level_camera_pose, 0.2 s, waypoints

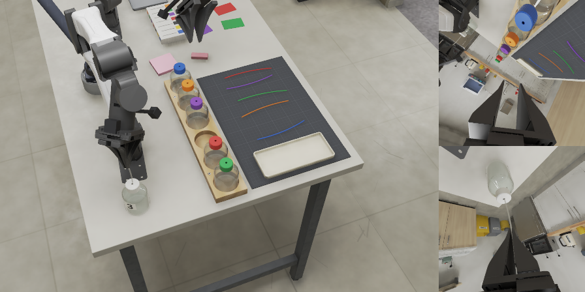R -220 918 679, -13 76 -63, 94 -10 -31, 2. L -76 893 1095, 29 53 -80, 77 37 52, 30. Camera 1096, -1 78 62, 100 1 0
R445729420487576437594490469002 L481723524529553420577537552030

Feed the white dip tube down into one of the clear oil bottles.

R445734420487576437595490469002
